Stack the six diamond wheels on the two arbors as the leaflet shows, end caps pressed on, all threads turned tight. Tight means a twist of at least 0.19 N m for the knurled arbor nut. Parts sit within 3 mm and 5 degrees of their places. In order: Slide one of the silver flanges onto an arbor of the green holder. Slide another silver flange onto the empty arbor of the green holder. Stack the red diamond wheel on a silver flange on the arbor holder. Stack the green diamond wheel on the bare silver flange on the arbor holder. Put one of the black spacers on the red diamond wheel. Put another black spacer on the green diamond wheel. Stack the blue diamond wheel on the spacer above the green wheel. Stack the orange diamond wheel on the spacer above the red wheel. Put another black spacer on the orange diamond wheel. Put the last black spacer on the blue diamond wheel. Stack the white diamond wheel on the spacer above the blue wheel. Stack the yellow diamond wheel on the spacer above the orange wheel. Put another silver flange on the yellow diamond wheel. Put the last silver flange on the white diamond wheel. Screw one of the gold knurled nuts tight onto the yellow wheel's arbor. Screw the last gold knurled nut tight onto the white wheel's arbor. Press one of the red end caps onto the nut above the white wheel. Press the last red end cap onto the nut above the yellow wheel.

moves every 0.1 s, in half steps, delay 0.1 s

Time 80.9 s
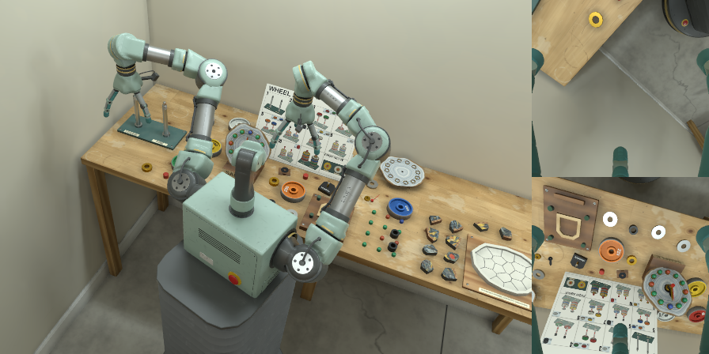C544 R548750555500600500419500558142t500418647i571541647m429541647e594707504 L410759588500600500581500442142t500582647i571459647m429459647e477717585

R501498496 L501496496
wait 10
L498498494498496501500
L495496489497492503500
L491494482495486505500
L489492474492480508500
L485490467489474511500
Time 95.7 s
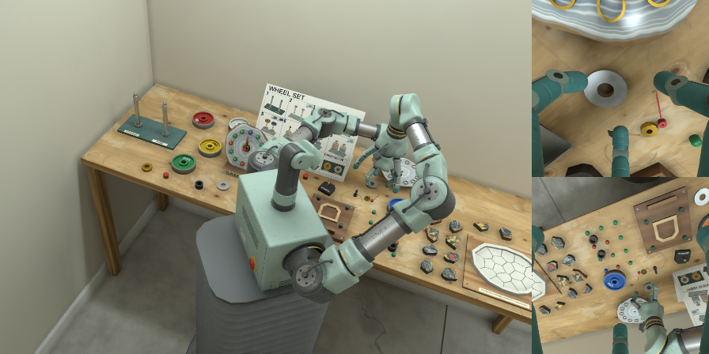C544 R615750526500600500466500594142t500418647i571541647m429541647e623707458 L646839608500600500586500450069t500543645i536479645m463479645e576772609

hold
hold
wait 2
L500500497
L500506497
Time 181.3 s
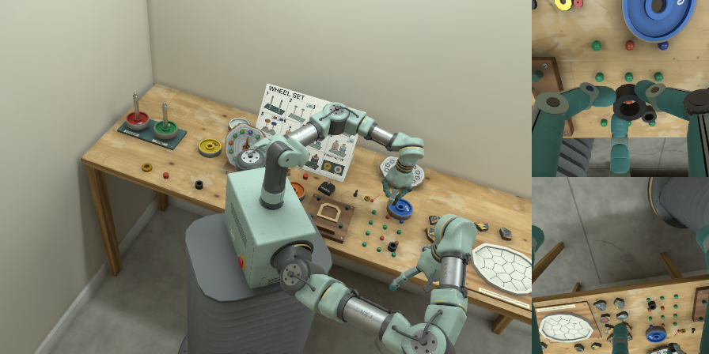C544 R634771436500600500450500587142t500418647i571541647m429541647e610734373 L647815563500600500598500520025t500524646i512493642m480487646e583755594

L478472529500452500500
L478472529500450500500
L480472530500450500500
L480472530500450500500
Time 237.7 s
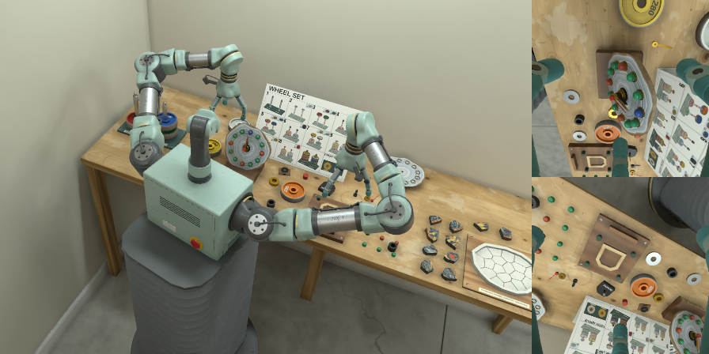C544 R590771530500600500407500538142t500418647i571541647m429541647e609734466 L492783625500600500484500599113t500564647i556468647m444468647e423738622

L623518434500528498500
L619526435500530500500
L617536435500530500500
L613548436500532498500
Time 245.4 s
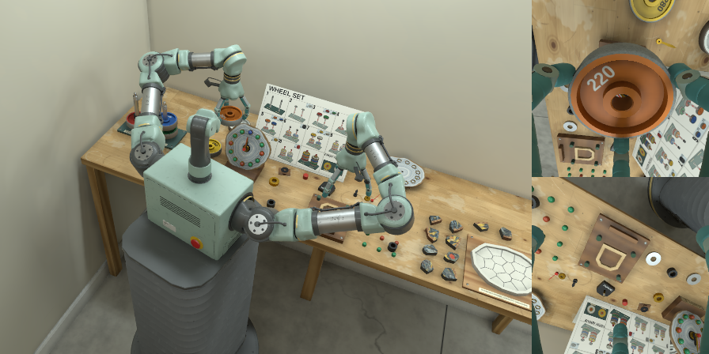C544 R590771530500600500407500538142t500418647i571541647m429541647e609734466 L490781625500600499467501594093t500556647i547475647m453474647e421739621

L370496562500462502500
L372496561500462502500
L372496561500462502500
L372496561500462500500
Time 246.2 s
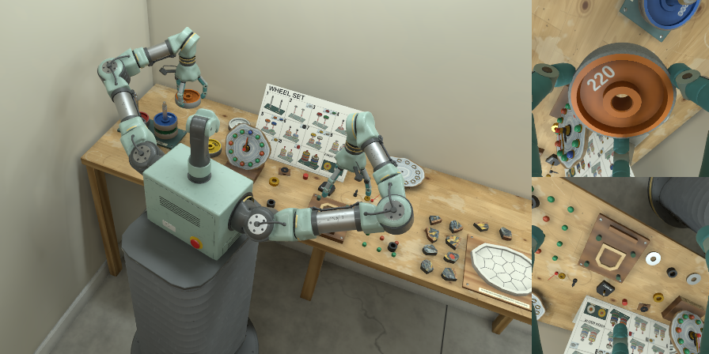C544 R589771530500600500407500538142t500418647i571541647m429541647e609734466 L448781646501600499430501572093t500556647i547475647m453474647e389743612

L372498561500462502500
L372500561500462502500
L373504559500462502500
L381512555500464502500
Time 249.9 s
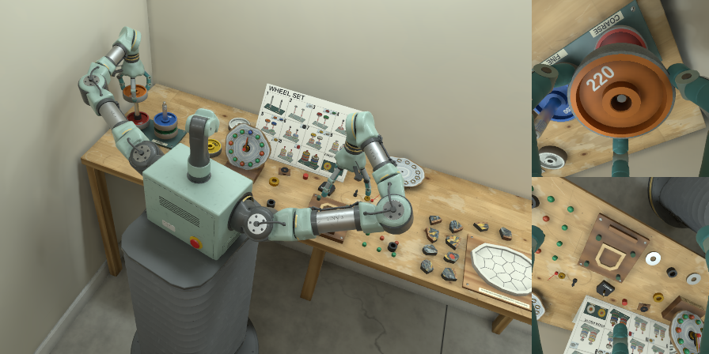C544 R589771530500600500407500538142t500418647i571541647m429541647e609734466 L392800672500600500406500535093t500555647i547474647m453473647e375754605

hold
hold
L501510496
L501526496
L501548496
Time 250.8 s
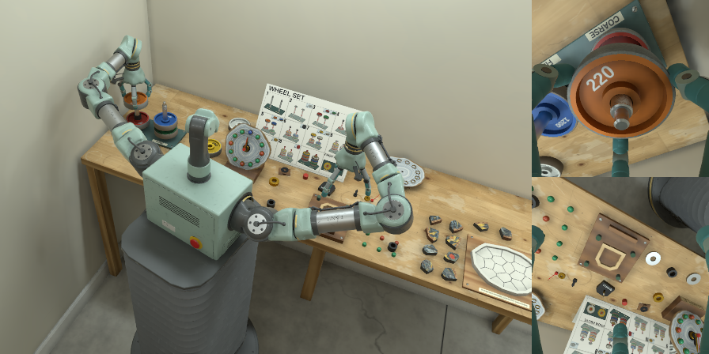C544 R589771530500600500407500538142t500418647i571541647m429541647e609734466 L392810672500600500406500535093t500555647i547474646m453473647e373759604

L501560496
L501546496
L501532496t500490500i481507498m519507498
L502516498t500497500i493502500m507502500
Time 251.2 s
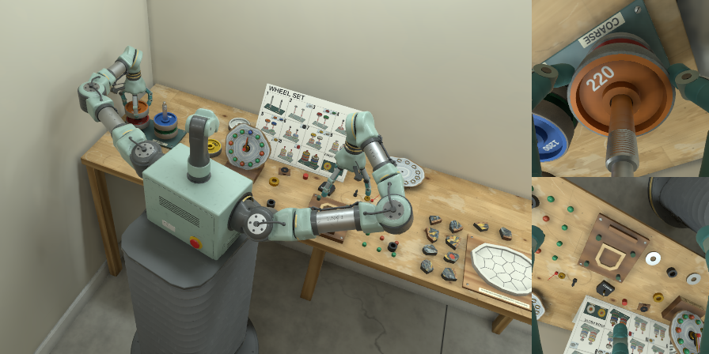C544 R589771530500600500407500538142t500418647i571541647m429541647e609734466 L392821672500600500406500535093t500555647i547474647m453473647e372762604

Lt500501500i501500500m499500500
Lt500502500i502499500m498499500
Lt500503500i502498500m497498500
Lt500504500i503498500m497498500
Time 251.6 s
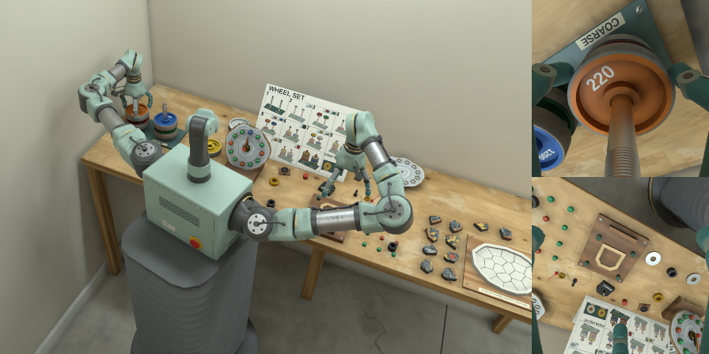C544 R589771530500600500407500538142t500418647i571541647m429541647e609734466 L392824672500600500406500535098t500558647i549473647m451472647e372763604

Lt500506500i505496500m495496500
L499496496t500504500
Lm497498500
hold
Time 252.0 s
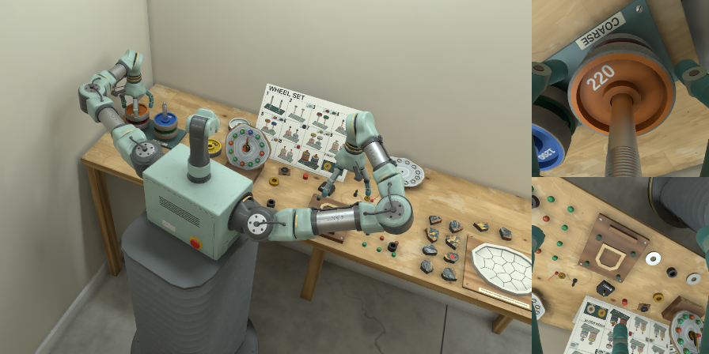C544 R589771530500600500407500538142t500418647i571541647m429541647e609734466 L393824672500600500406500535109t500563647i554469647m446469647e373763604

hold
hold
Lt500500499
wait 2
L500476498
L500452498
L502416498
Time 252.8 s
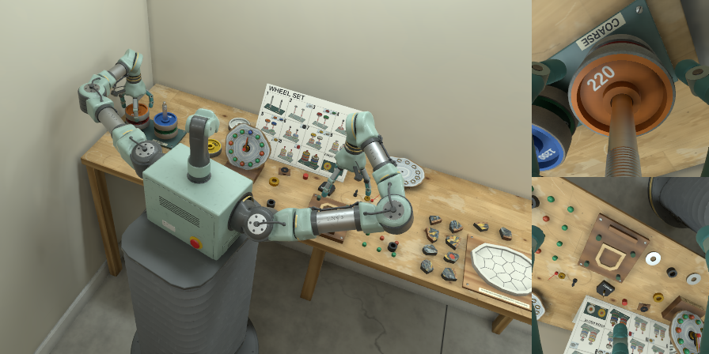C544 R589771530500600500407500538142t500418647i571541647m429541647e609734466 L392823672500600500406500535109t500563646i554469647m446469647e372763604

L501390496
L501376496
L501378496t500495500i496502500m503502500
L507396493500504500500t500488500i489506500m510506500
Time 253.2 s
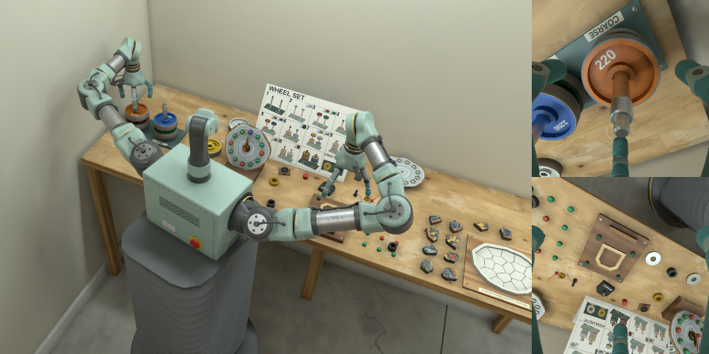C544 R589771530500600500407500538142t500418647i571541647m429541647e609734466 L392808672500600500406500535109t500563646i554469647m446469647e373758604

L516418487500508500500t500488500
L539440472500520500500i489506500m510506500
L562458455500530500500t500496500i489506500m510506500
L586472440500540500500t500497500i490506500m510506500e492486489
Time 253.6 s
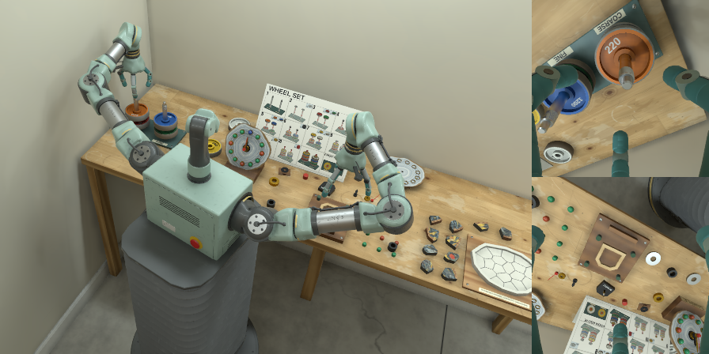C544 R589771530500600500407500538142t500418647i571541647m429541647e609734466 L395794670500600500408500539086t500551646i544475647m455474647e375753605

L600480428498546500500t500495500i490506500m510506500e494490491
L608488421498550500500t500489500i490506500m511506500
L612492418498550500500t500488500i495502500m509505500
L612496418500550498500t500488500i495502500m505503500
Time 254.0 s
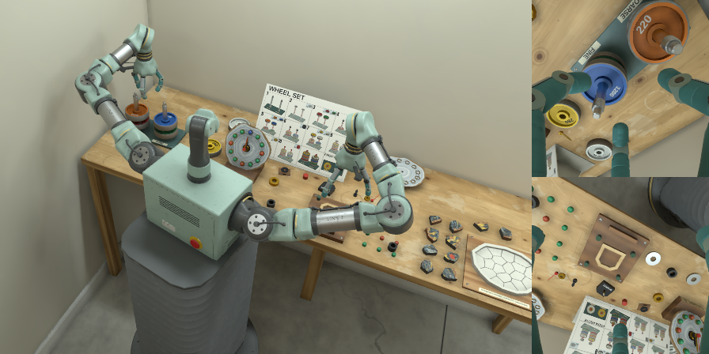C544 R589771530500600500407500538142t500418647i571541647m429541647e609734466 L410790660500600500420500560065t500545646i532482647m467481647e373751603

L612498420500550498500t500499500m502501499
L610498420500550498500t500497499i492505498m507504498
L612498420498550498500t500497500i498501500m501501500
L612498420498552498500
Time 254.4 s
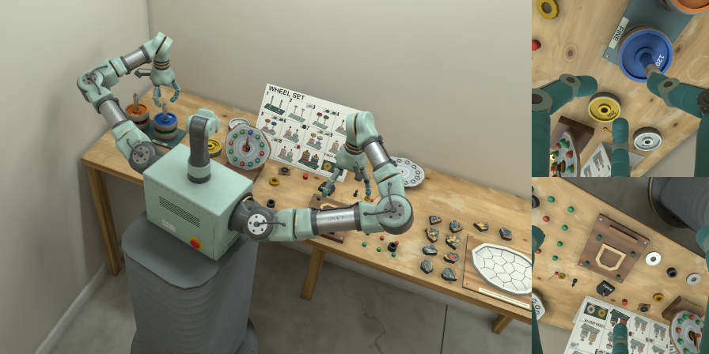C544 R589771530500600500407500538142t500418647i571541647m429541647e609734466 L430790646500600500443500582048t500536646i525485646m474485646e377750606

L612500420498552500500t500497501i502499501
L610504420500550500500t500499500i498501500m502501500
L610508420500550498500t500496499i493504498m507504498
L608512421500550498500t500499500i501500500m500499500e573484538
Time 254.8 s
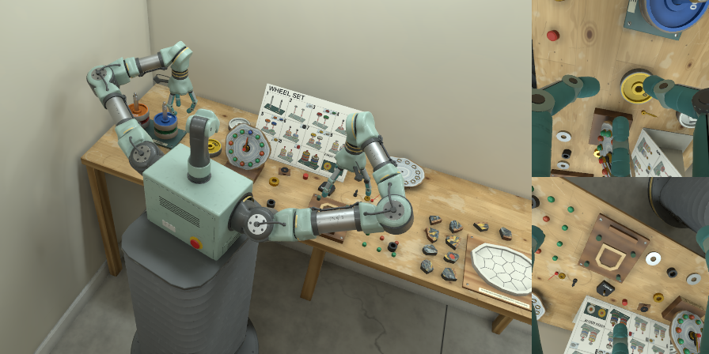C544 R589771530500600500407500538142t500418647i571541647m429541647e609734466 L446790635499600500465500594046t500532647i526485647m474485647e383748610

L608516421500550498500e579484539
L609520423500550498500
L609526423498550498500
L607530423498550498500
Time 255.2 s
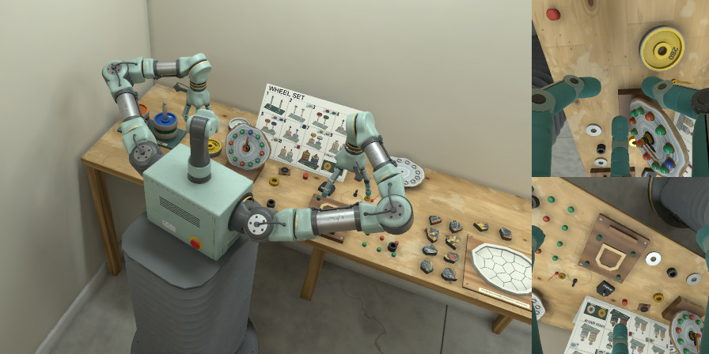C544 R590771530500600500407500538142t500418647i571541647m429541647e609734466 L464793622500600500493500600045t500531646i526485646m474485646e395746616

L607534423500552498500m499500500
L605536423500550498500
L605538423500550498500
L605538423500550500500
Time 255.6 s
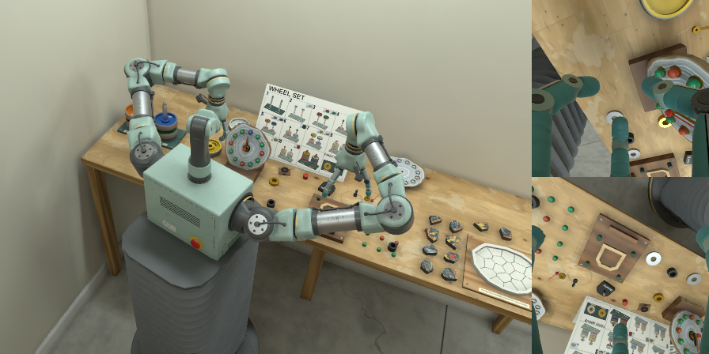C544 R590771530500600500407500538142t500418647i571541647m429541647e609734466 L482799610500600500521500598046t500531647i527485646m473484646e413746622

L607538423500550500500
L607538423500552498500
L605538425500550498500
L605538425500550498500
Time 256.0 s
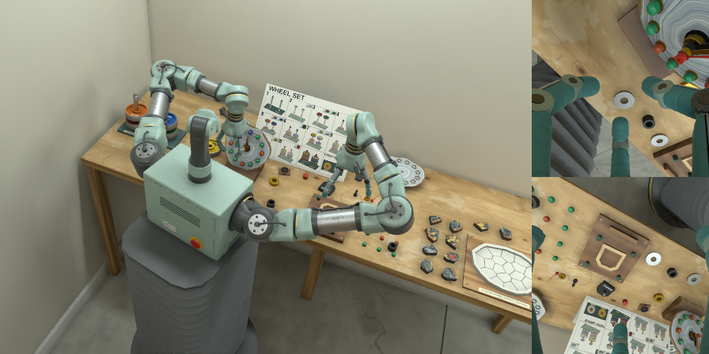C544 R590771530500600500407500538142t500418647i571541647m429541647e609734466 L500805598499600500548500588046t500531647i527485646m473484646e435748625

L603538426500550498500
L603540424500550498500
L603544426500550498500
L599554427500550500500
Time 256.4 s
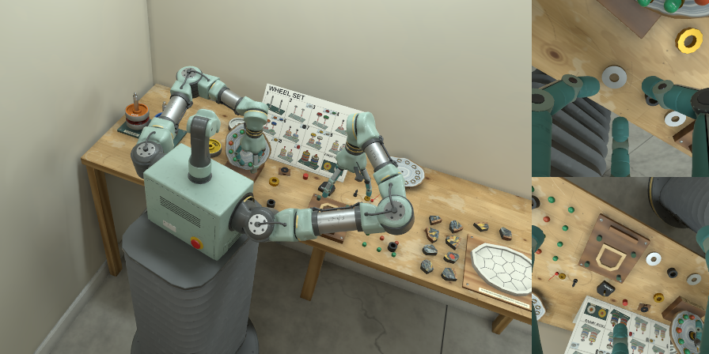C544 R590771530500600500407500538142t500418647i571541647m429541647e609734466 L520813585500600500573500568046t500531647i527485646m473484646e463751620

L594566432500550500500
L580582441500546498500
L564592452500540498500
L541584469500530498500
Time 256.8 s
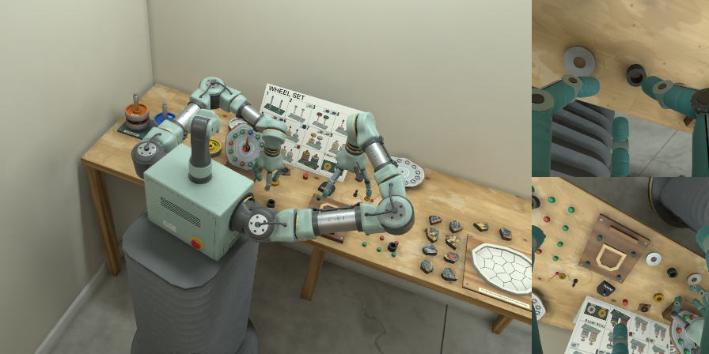C544 R590771530500600500407500538142t500418647i571541647m429541647e609734466 L534822575499600500588501548046t500531647i527485646m473484646e477756615

L523570483500520498500
L509546492
L501528496
L498512498
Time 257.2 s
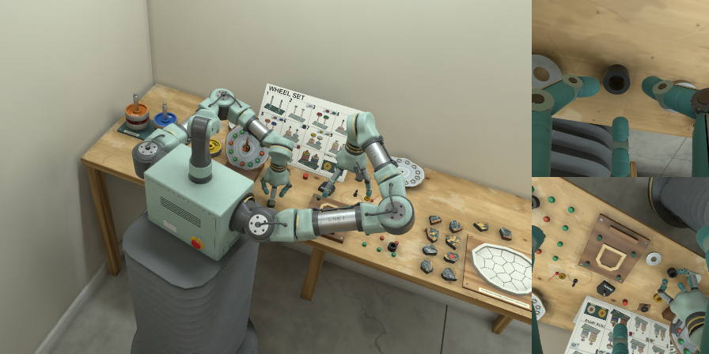C544 R590771530500600500407500538142t500418647i571541647m429541647e609733466 L539835571499600500593501535046t500531647i527485646m473484646e483764611

hold
hold
hold
hold
hold
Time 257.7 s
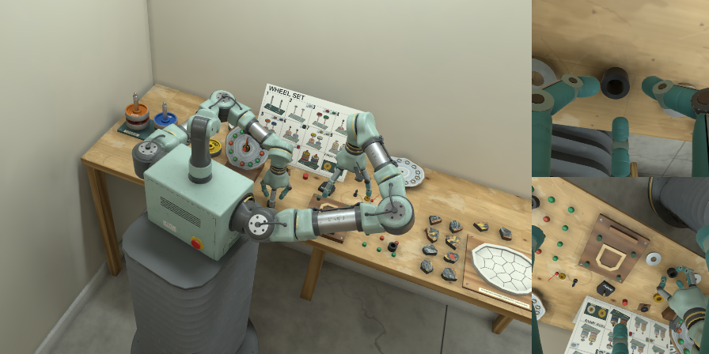C544 R590771530500600500407500538142t500418647i571541647m429541647e609733466 L539837571500600500594501535046t500531647i527485646m473484646e484765611

L496498501
L494498501
hold
L494498501
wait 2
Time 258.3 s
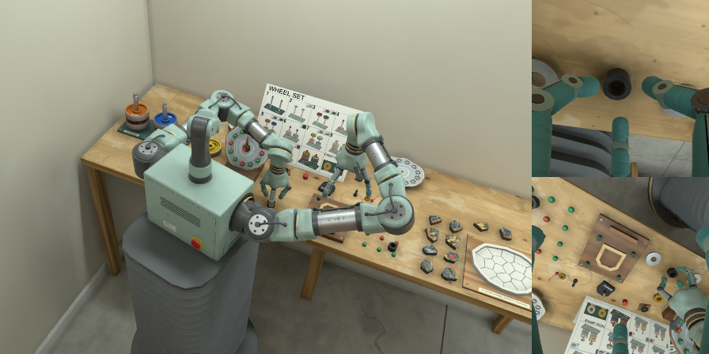C544 R590771530500600500407500538142t500418647i571541647m429541647e609734466 L539837571500600500594500535046t500531647i527485646m473484646e483765612

hold
L494508499
L490518500
L490526500
L492528500
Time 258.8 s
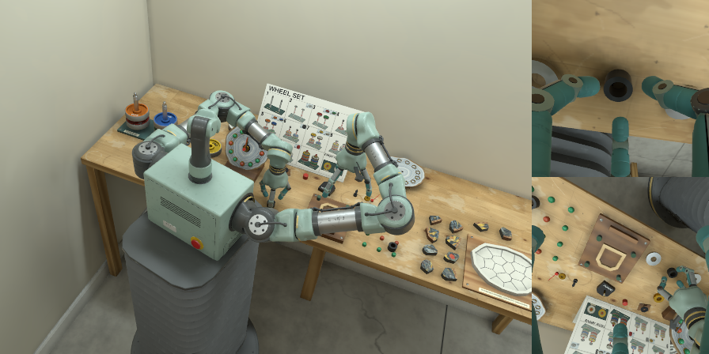C544 R590771530500600500407500538142t500418647i571541647m429541647e609734466 L539838571500600500594501535046t500531647i527485646m473484646e483766612

L496528499
L498526498
L498516498
hold
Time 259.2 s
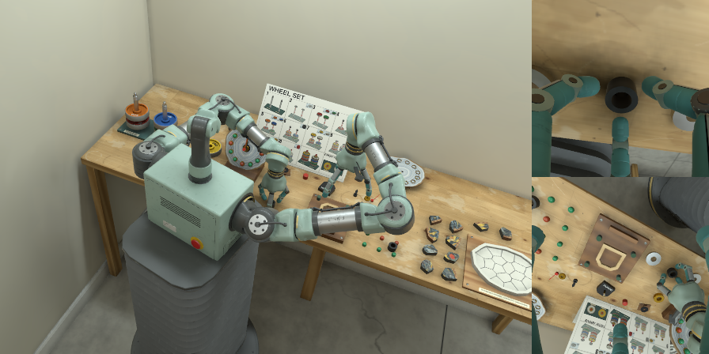C544 R590771530500600500407500538142t500418647i571541647m429541647e609734466 L538843571499600500594501535046t500531647i527485646m473484646e483769612

hold
Lt500496500i497502500m503502500
Lt500488500i490506500m510506500
Lt500488500i490506500m510506500
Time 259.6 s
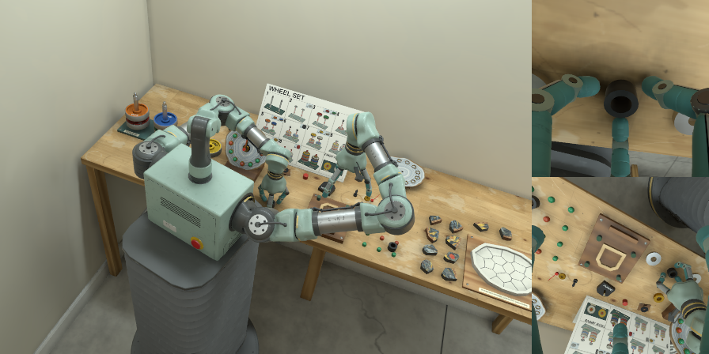C544 R590771530500600500407500538142t500418647i571541647m429541647e609734466 L538844571500600500594500535045t500531647i526485647m473485646e483770612

Lt500488500i489506500m510506500
Lt500498499i497502499m503502499
Lt500495496i492505495m508505495
Lt500491494i487508492m513508492
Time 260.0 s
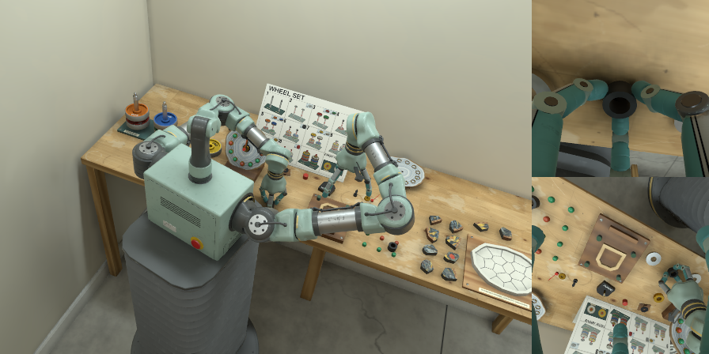C544 R590771530500600500407500538142t500418647i571541647m429541647e609734466 L538844571500600500594500535028t500521648i519489648m480489648e483770612

Lt500490495m513507493
Li487506494
hold
hold
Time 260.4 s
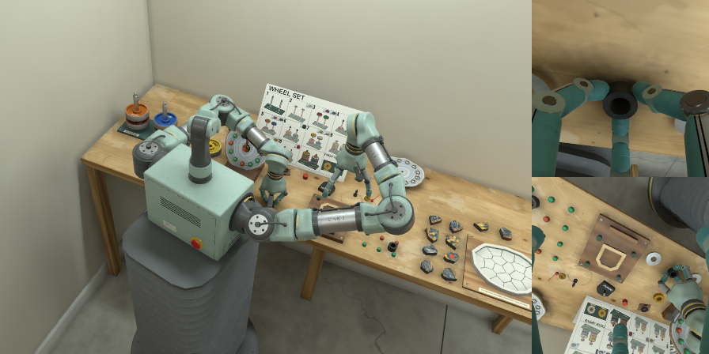C544 R590771530500600500407500538142t500418647i571541647m429541647e609734466 L538844571500600500594501535026t500521646i519490646m482489646e483770612

L498484498
L496468501
L491446504502496498500
L482430512502488498500
L461418526500476500500
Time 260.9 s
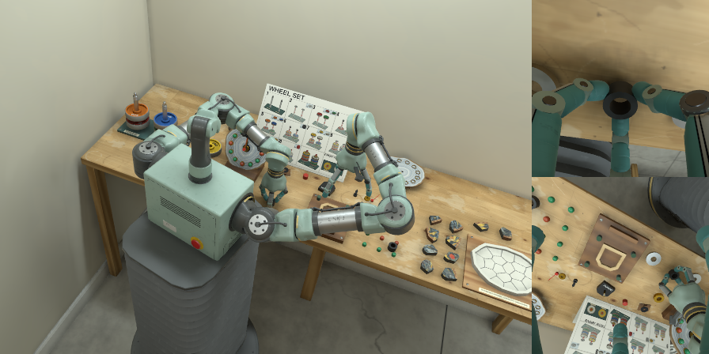C544 R590771530500600500407500538142t500418647i571541647m429541647e609734466 L538841572500600500593500536026t500521646i518490646m482489646e482767612

L439412541500464500500
L419416555500458500500
L409424562500454500500
L402434567500452500500
